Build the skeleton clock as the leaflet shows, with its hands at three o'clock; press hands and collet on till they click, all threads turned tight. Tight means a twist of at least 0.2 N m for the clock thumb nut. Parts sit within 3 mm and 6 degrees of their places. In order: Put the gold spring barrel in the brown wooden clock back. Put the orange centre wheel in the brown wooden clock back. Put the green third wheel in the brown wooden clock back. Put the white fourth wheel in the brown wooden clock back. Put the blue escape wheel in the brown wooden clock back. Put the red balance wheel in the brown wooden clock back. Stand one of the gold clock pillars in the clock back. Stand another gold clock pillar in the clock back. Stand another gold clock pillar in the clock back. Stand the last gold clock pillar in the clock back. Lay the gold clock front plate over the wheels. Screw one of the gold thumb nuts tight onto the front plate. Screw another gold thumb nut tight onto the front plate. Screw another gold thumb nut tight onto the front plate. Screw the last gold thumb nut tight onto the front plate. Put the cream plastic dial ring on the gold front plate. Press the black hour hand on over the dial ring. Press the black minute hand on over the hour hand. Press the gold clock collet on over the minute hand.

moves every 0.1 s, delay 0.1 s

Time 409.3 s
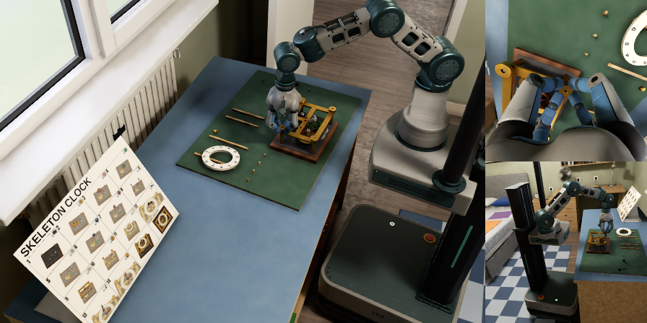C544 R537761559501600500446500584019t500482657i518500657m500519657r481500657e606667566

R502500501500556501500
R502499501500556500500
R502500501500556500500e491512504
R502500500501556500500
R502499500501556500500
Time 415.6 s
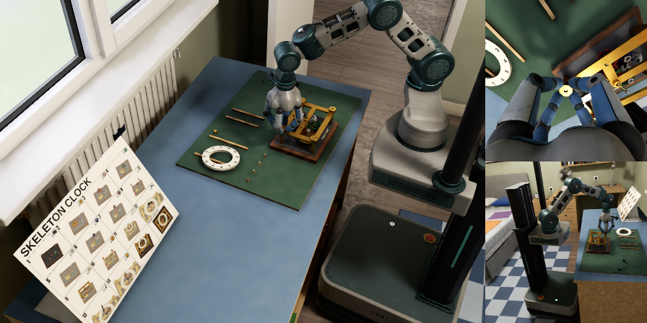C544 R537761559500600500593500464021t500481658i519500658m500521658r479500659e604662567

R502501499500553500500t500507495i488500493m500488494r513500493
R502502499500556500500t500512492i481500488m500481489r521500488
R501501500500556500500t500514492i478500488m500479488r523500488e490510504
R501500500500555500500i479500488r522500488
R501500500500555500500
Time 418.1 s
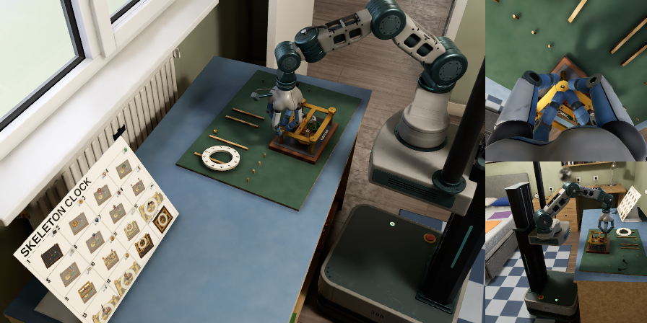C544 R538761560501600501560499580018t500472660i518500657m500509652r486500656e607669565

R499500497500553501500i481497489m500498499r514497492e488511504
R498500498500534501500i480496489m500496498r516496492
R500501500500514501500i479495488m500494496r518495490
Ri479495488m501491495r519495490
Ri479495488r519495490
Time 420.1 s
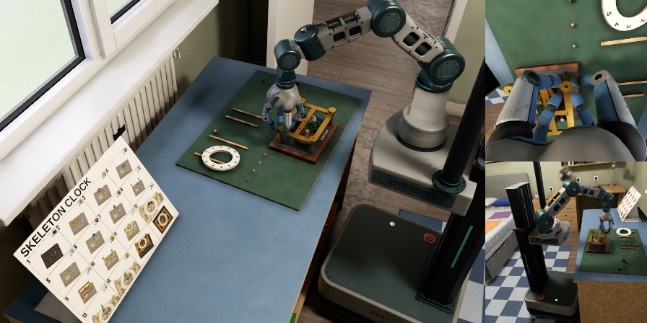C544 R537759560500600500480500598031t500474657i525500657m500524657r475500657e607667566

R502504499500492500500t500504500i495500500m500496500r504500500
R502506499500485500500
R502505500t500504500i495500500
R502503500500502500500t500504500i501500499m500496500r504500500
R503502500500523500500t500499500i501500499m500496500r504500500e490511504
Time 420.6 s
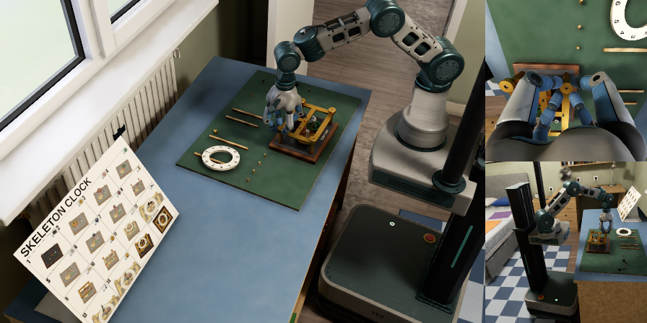C544 R536761559500600500468500595024t500478657i523500658m500521657r479500657e606667566

R502501500500542500500r504500500
R502501500500552500500m500501500r504500500
R501500499500554500500r504500500e490511504
R501500500501554500500i499500500m500499500r501500500
R501500500501554500500t500507497i491500496m500490496r508500495
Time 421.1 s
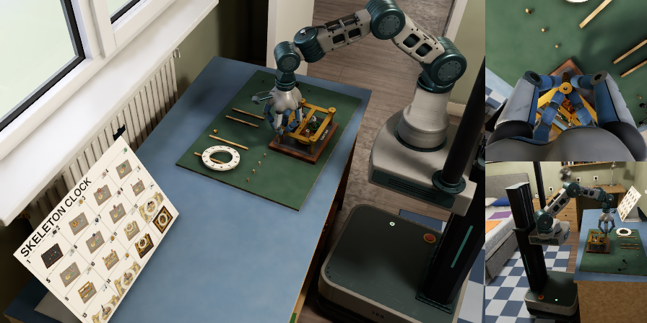C544 R537761559501600500546500589025t500476658i525500657m500520657r483500658e607668566

R501501500500554501500t500512495i483500493m500483492r516500491e490511504
R501501501500551501500t500516493i480500490m500480489r521500488
R501500501500533501500i485500492m500484491
Rr522500487
Ri486500493r521500488
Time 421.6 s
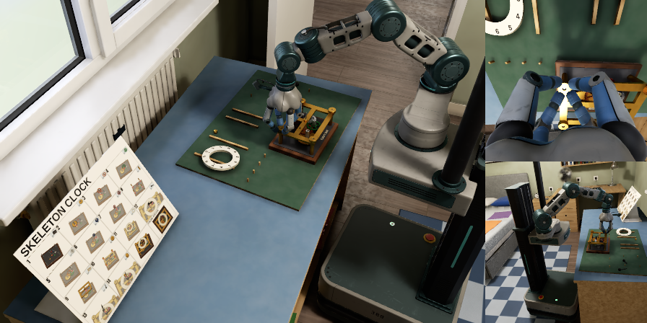C544 R537761559500600500595500532018t500477657i519500655m500514655r482500657e608670565

Rr522500488
R500500501t500511495i489500495m500489494r516500491
R500496501500500500500t500504498i496500498m500496498r506500497
R501493501500495500500t500499500i501500500m500501500r499500500
R501493501500476501500t500497500i503500500m500503500r497500500
R501495501500456501500t500495500i506500500m500505500r496500500e490504506
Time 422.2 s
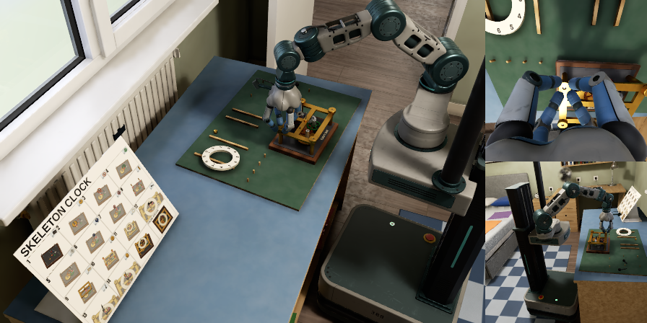C544 R537759559501600500592500538019t500476657i519500655m500514655r481500658e608669565

R501500500500445500500t500484500i519500501m500522501r480500499e488508505
R502501499501443500500t500474500i530500502m500533502r470500500
R502501499500443500500t500465500i538500502m500541502r462500500
R502501499500443500500t500462500i541500501m500543501r460500500
R501500499500443500500t500474500m500532500r470500500e488506505
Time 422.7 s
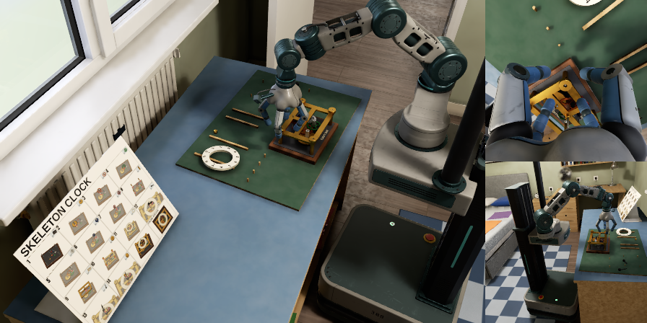C544 R537759560500600500518500598087t500444658i552500658m500550658r449500658e607667566

R502500499500444500500r481500499
R502501500500444500500
R501500500500448500500
R502495499500468500500
R500489498500490501500
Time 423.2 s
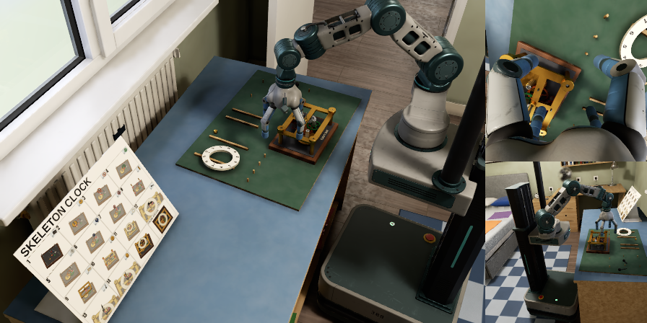C544 R537758560500600500429500570132t500424658i575500658m500575658r424500657e607666566

R492483497499503501500e487509505
R481482494498508501500e476514506
R468493489498511500500
R459506486498512500500
R455512485498512501500
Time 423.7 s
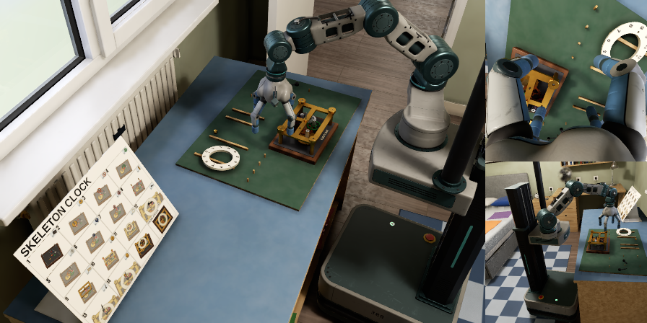C544 R526752556499600498435501576132t500424658i575500658m500576658r424500657e602667567

R455512485497511502500
R454512485497511502500
R454513485497512501500
R455513484498512501500
R457514485498511502500
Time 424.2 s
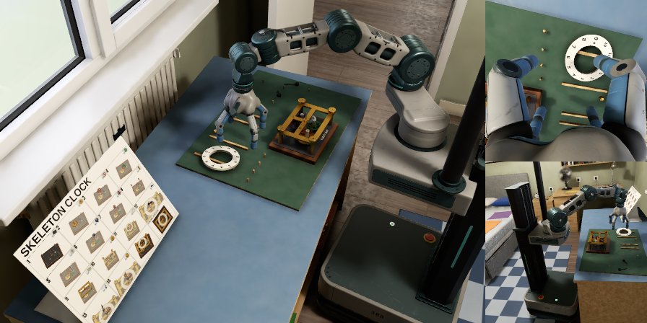C544 R501758548498600493452505588132t500424658i575500658m500576658r424500657e578679565

R464519488497510502500
R475524492497509502500
R488522496498507501500
R497516498499504501500e485518502
R502509500500502501500
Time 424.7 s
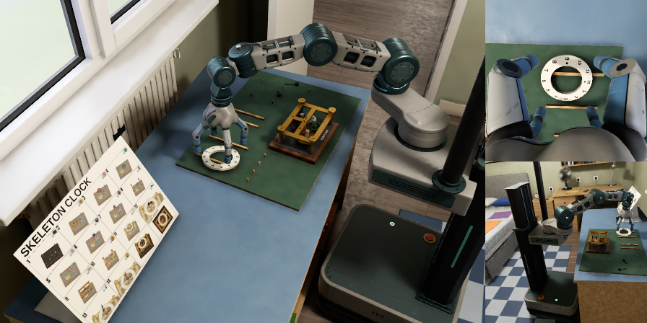C544 R486768543496599490467508594132t500424658i576500658m500576658r424500657e562687562

hold
hold
hold
R502505500
R502511500
R503519500
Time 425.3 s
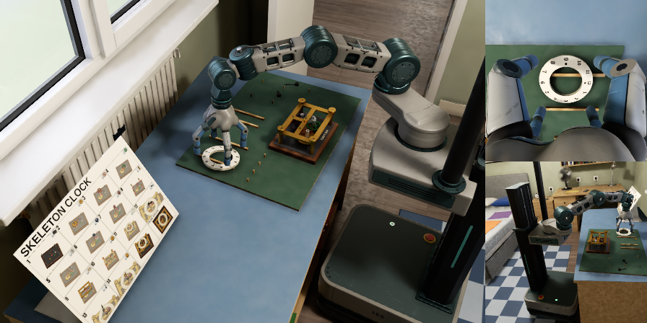C544 R486770543495599490468508594132t500424658i576500658m500576658r424500657e562689562

R503523500
R503520500
R502514500
R502507500
hold
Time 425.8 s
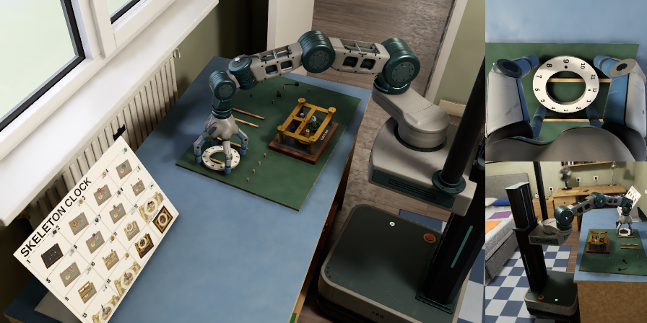C544 R486779544495599490468508594132t500424658i576500658m500575658r424500657e561693561

hold
Rt500504500i495500500m500496500r506500500
hold
Rt500504500i495500500
Rt500504500i495500500m500495500r507500501
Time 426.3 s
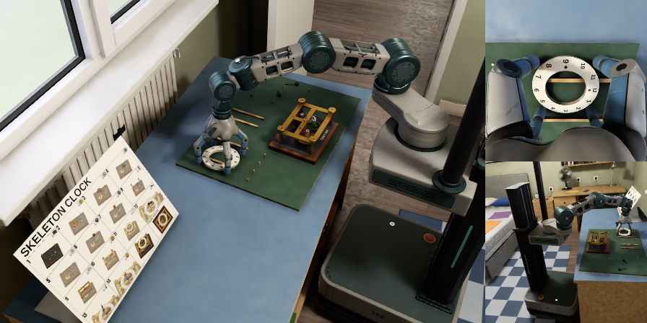C544 R486779544495599491468507594129t500427658i573500658m500575657r425500657e561693561

Rt500504500i495500500m500494500r507500501
Rt500504500i495500500
Rt500504500i495500500m500494501
Rt500499500i500500501m500493501r502500501
R502503499499500501500t500499500i501500500
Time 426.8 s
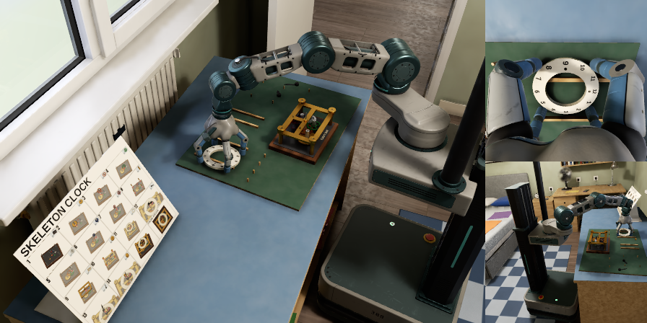C544 R486779544496599491468507594122t500432658i568500657m500573657r427500657e561693561

hold
Rt500503500i496500500m500496501r505500501
Rt500507500i490500500m500491501r511500501
R503503499t500508500i489500500m500489501r513500501
R503500499i490500500m500487501r514500501
R502496499
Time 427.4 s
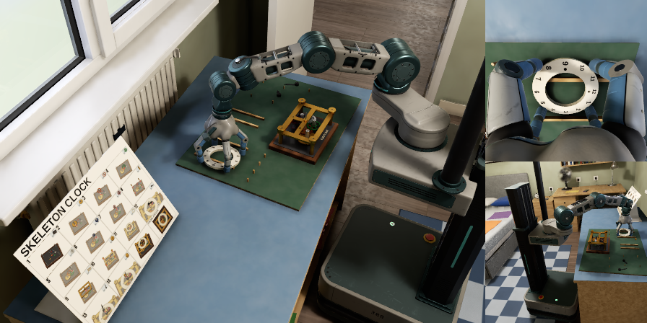C544 R486779544495599491468507594119t500433657i566500658m500571657r427500657e561693561

R502488499
R503478500m500489500e493499505
R505466501e496493506
R510459503501501499500e498487505
R521459508
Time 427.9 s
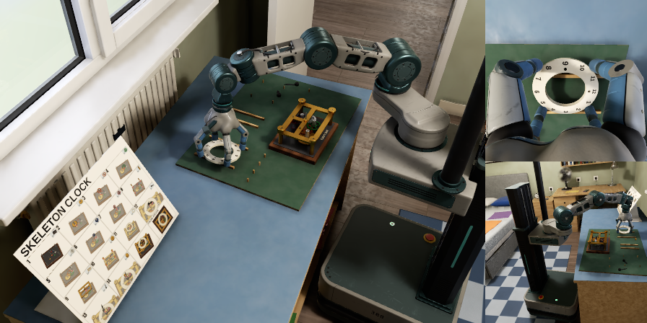C544 R487770544495599490468508594119t500433657i566500658m500570658r428500657e563689562

R533465511502500499500
R544475517502500499500
R551485519502500498500
R553491520e535487513
R554492520502500498500i491501500r512501500
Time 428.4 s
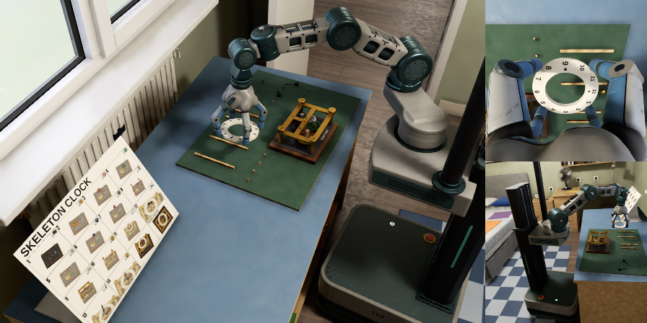C544 R504754551496600493468505595119t500433657i566500658m500570657r428500657e580676566

R555492520
R555492519502501498500
R554492520502501498500i490501500r512501501
R554492520502500498500i490501500r512501501
R554492520502500498500i491501500r512501501
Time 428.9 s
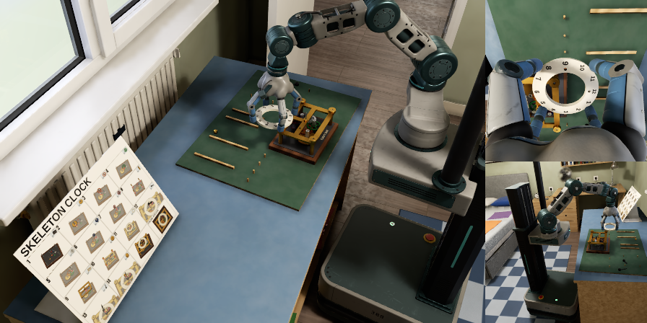C544 R532749562497600497469502595119t500433657i566500658m500570657r428500657e606664569

R553495519i491501500m499489501r512501501e531490504
R544507516502501498500i491501500m499489501r512501501e520495503
R534518512i491502500m499489500r512502501e504499505
R519522507501500498500i491502500m499488500r512502501e491503507
R508518503i491502500m499488500r512502501
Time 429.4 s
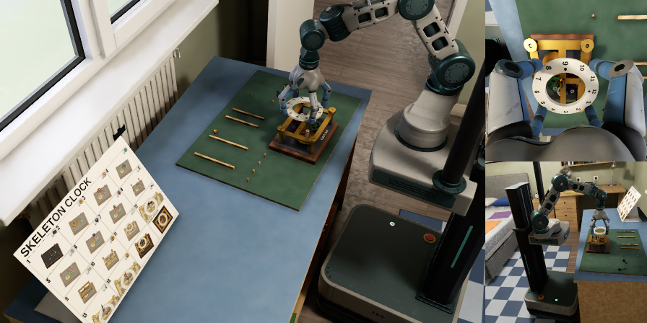C544 R555751571499600500470500595119t500433657i566500658m500570658r428500657e625655569

R502510500i491502500m499489500r512502500
R501504499i491502500m499489500r512502500
Ri491502500m499489501r512502501
Ri491502500m499489501r512502501
R501501499501500500500i491502500m499489501r512502501
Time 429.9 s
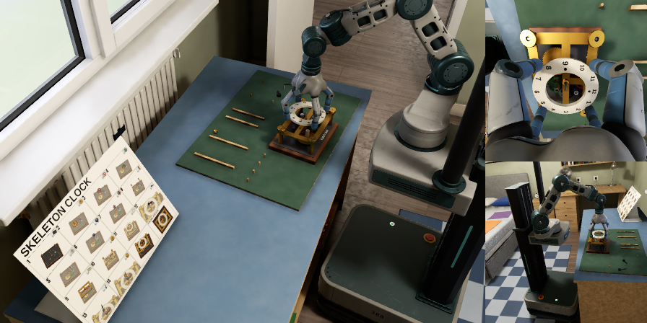C544 R557756572500600500470500595119t500433657i566500658m500570657r428500657e624656570

R501504498i491502500m499488500r512502501
R501507496501500500500i491502500m499488500r512502501
R501510497i491502500m499489500r512502501
R501510497501500500500i491502500m499489500r512502500
R501509498i491502500m499489501r512502501
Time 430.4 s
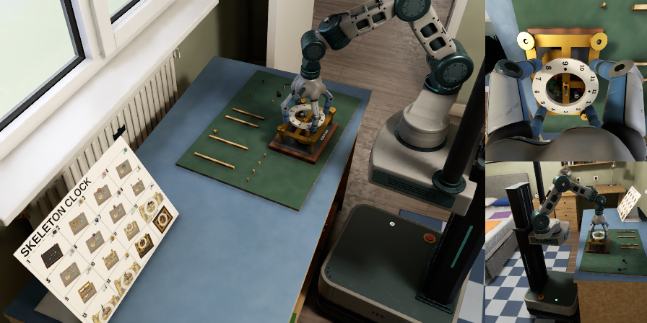C544 R556759571501600501470499595118t500433657i566500658m500570657r428500657e623657569

R501508499i491502500m499489501r512502501e483505506
R502507500i491502500m499489501r512502501
R501506499i491502500m499488500r512502500
Ri491502500m499488500r512502500
Ri491502500m499489500r512502500
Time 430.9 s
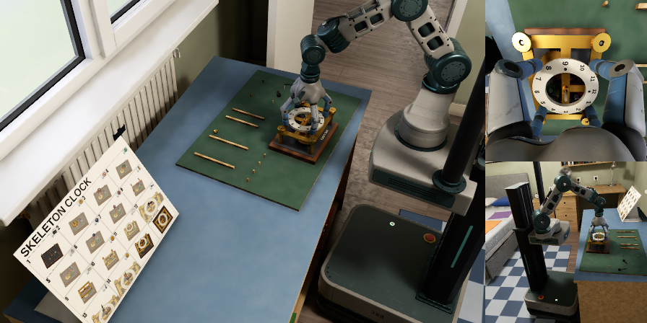C544 R556761571500600501470499595118t500433657i566500657m500570658r428500657e621657569

R502504499501500500500i491502500m499489500r512502501
Ri491502500m499489500r512502501
Ri491502500m499489500r512502501
Rt500504501i493502501m499492501r509502501
Rt500501500i498501500m500497500r503501500
Rt500499500i501500500m500501500r499500500
Rt500497500i503500500m500503500r497500500
Rt500495500i505500500m500505500r495500500
Rt500491500i509500500m500506500r495500500
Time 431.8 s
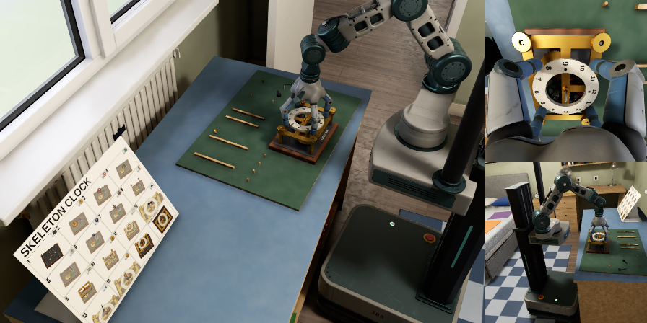C544 R556761571500600501470499595121t500432657i567500657m500572657r426500657e621657569

Rt500491500i509500500m500502500r499500500
Rt500493500i508500500m500499500r502500500
R502502499t500496500i506500500
R502497499
R502490499t500500501i501500500m500498500r503500500
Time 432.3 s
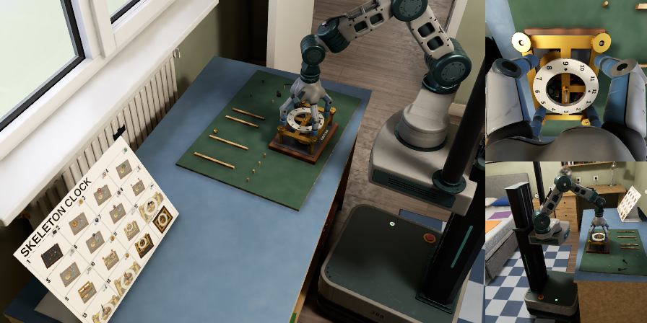C544 R556761571500600501470499595133t500423657i577500657m500575657r424500657e621657569

R501486499t500506501i492500501m500493501r508500501
R501486500t500510501i486500501m500489501r512500501
R501491500t500500499i498500501m500499501r501500501
Rt500498500i502500500m500505500r495500500
Rt500497499i505500499
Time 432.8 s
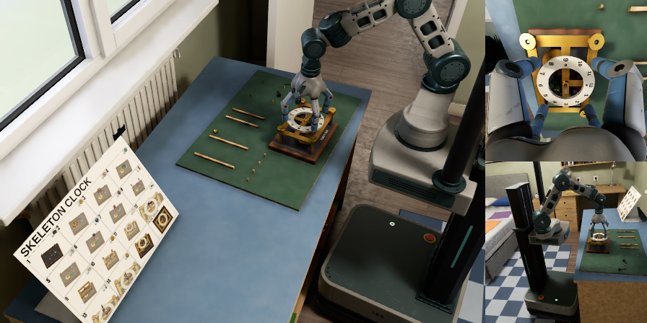C544 R556756571500600502470498595120t500429658i569500658m500567658r433500658e623655569

R502501499
Rt500505499i497500499m500495499r505500499
R502499499t500512500i489500500m500490500r511500500
R501496499t500513501i488500500m500489500r511500500
R501491499t500513500i488500500m500488500r512500500
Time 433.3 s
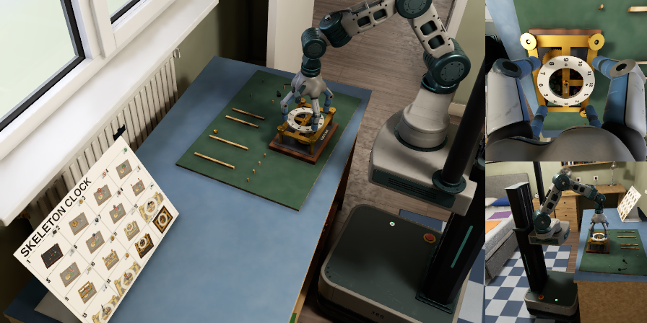C544 R556755571500600502470498595120t500430657i571500657m500570658r431500657e623654569

R501487502t500512500i489500500m500489500r512500500
R498487514500496500500t500512500i488500500m500489500r512500500
R494491528500492500500t500512500i488500500m500488500r512500500
R490501540500490500500t500512500i488500500m500488500r512500500
R488509546500489500500t500512500i488500500m500488500r512500500
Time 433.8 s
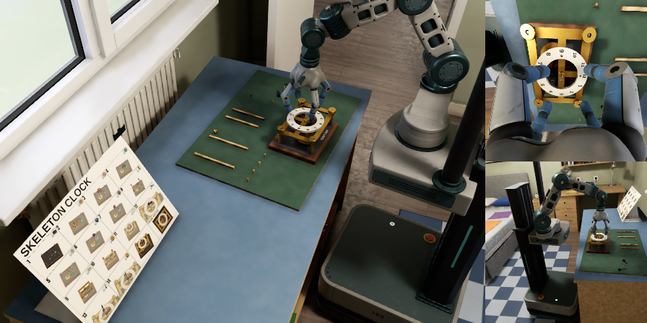C544 R555749577500600502464498593084t500450658i553500658m500554658r448500658e624653572

R487513548500489500500t500512500i488500500m500487500r512500500
R488513549500489500500t500512500i487500500m500487500r513500500
R488512549500489500500t500512500i487500500m500487500r513500500e471526528
R488512549500489501500t500512500i487500500m500487500r513500500
R489513548500489501500t500508500i487500500m500487500r513500500
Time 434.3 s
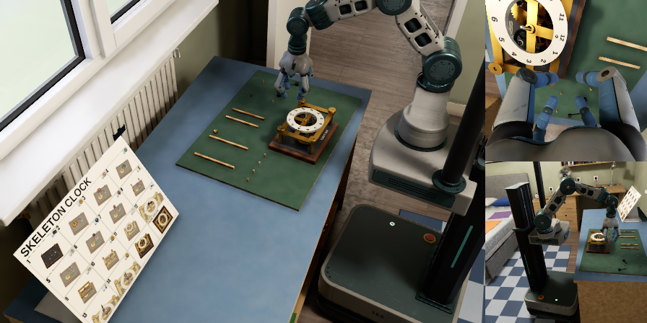C544 R547755602501600501446500584048t500469658i535500658m500535658r466500658e615660583

R488513548500489501500t500506500i492500500m500494500r506500500
R488513548501489501500t500504500i494500500m500494500r506500500
R489514546501490501500t500503499i496500498m500495498r504500498
R491519538501490500500t500508497i489500495m500487495r512500495
R493524528501491500500t500501500i498500500m500498500r501500500
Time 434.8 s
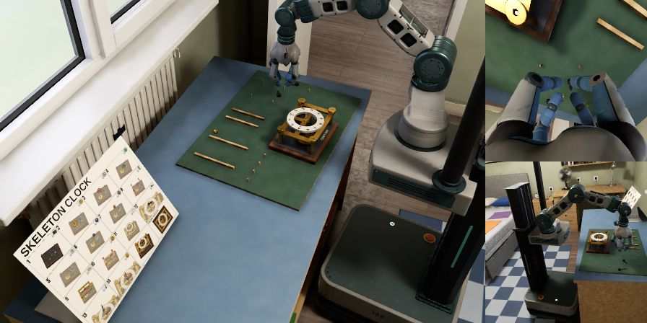C544 R540761628500600500430500571025t500479658i523500658m500523658r478500658e605670597

R497522515501494501500t500499501m500501501
R500516504500497501500
R502509499
Rt500499500
hold
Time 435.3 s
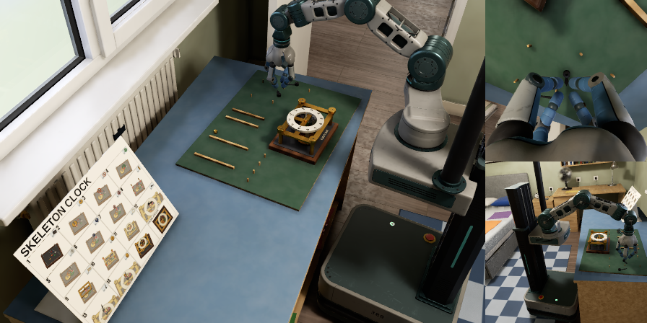C544 R538771636500600499423501564022t500480658i520500657m500520657r480500657e600677603

hold
hold
R501504496
R502509493
R502517490e488518502
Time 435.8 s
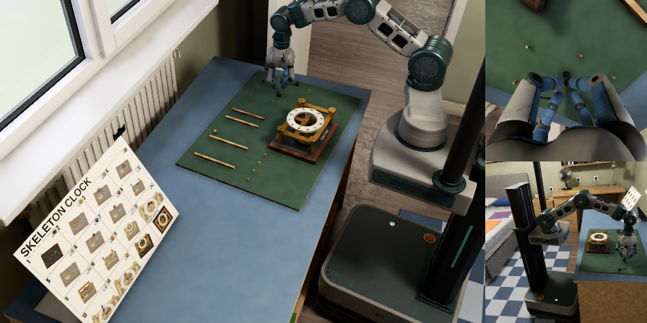C544 R538772635500600500423500564023t500479657i520500657m500521657r479500658e600677602

R502522490501500500500
R502520493
R502515496
R502507498
R502503499
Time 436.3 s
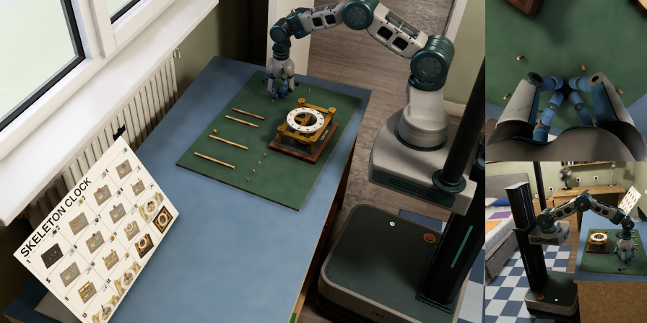C544 R538780632500600500423500564023t500479657i520500657m500521657r479500657e599681601

hold
Ri501500500
Rt500505500i495500500m500495500r505500500
R502502499
R502501499r505500500
R501501500t500506500i495500500m500495500r505500500
Rt500506500i499500500m500495500r501500500
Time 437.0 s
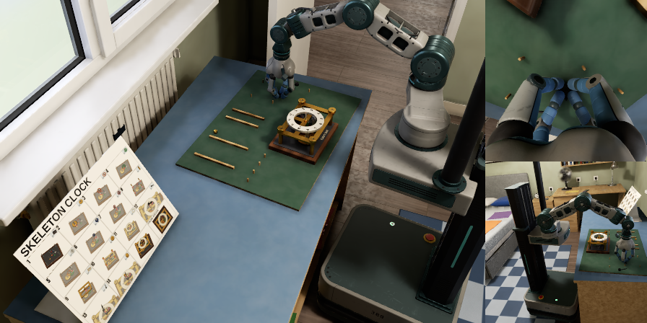C544 R538780632500600500423500564016t500482658i517500658m500517657r483500658e599681601

Rt500501499i498500499m500498499r502500499
Rt500503497i495500497m500495497r506500497
Ri494500497
R501500499
R501497499t500503499i496500498m500496498
